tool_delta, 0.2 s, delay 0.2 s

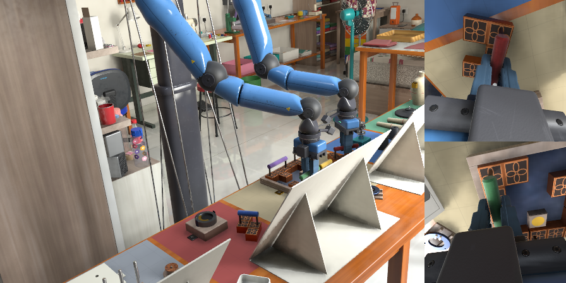R 257 660 1301, 0 100 1, -66 0 75, 19. L 428 666 1495, 0 100 0, 19 0 -98, 15. Base. Camera 1501, -4 37 93, 100 10 0

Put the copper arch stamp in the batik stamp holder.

R500501498500500500500 L490503436500500505485 B500500500
